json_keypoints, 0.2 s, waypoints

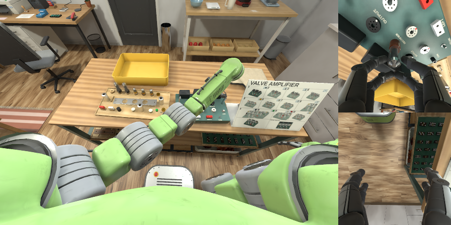R 218 -594 868, 0 0 -100, 100 3 0, 126, tips 18 -74 147, 18 74 147, -18 74 147, -18 -74 147. L 570 -184 909, 24 25 -94, -73 68 -1, 28, tips 19 21 146, 18 -23 146, -18 -8 141, -18 8 141. Base. Camera 101 -1 1459, 52 2 -86, 4 -100 0
{"right": {"points": [217.7, -594.2, 988.3, 144.6, -596.7, 868.4, 290.6, -592.1, 868.2], "thumb": [18.4, -73.9, 146.7], "index": [18.4, 73.7, 146.7], "middle": [-18.4, 73.7, 146.7], "ring": [-18.4, -73.7, 146.7]}, "left": {"points": [540.7, -214.1, 1021.6, 552.4, -168.2, 908.8, 587.7, -200.8, 909.4], "thumb": [18.9, 21.0, 146.2], "index": [18.4, -23.1, 146.1], "middle": [-18.4, -7.6, 141.4], "ring": [-18.4, 7.7, 141.4]}, "base": [0.0, 0.0, 0.000]}

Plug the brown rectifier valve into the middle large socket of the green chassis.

{"right": {"points": [217.5, -594.1, 988.3, 144.4, -596.6, 868.4, 290.4, -592.0, 868.2], "index": [18.4, 73.6, 146.7], "middle": [-18.4, 73.6, 146.7], "ring": [-18.4, -73.6, 146.7]}, "left": {"points": [540.2, -214.6, 1028.9, 546.4, -163.8, 916.0, 592.3, -206.1, 916.7], "thumb": [18.9, 29.2, 146.2], "index": [18.4, -28.6, 146.1], "middle": [-18.4, -24.0, 145.0], "ring": [-18.4, 24.0, 145.0]}}
